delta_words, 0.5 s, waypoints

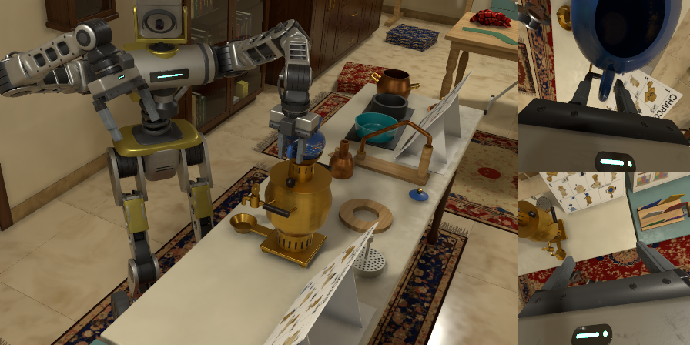R -240 579 1117, 42 87 -25, -52 0 -86, 110. L 118 705 1235, 0 100 1, 88 0 -48, 40. Base. Camera 1056, 3 52 85, 100 -5 0

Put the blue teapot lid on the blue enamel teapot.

R left 1 L right 1 up 38 away 1 cw 1 B500500500
